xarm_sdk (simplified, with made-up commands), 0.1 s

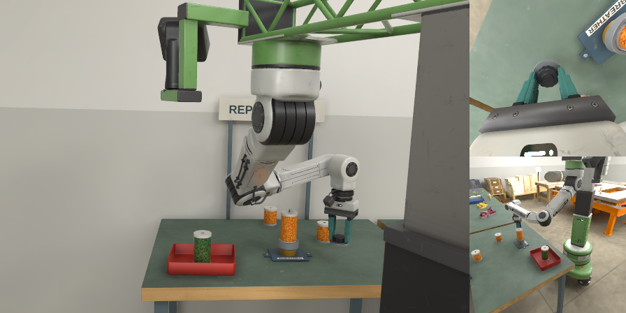R 569 -416 937, 0 0 -100, 87 50 0, 40. Base. Camera -386 524 1376, 86 -49 -15, -49 -87 3
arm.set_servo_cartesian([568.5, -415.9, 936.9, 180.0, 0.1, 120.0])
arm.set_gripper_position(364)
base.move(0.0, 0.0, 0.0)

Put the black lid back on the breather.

arm.set_servo_cartesian([588.9, -396.4, 969.5, 180.0, 0.1, 144.0])
arm.set_gripper_position(9)
base.move(0.2, 0.0, 0.0)
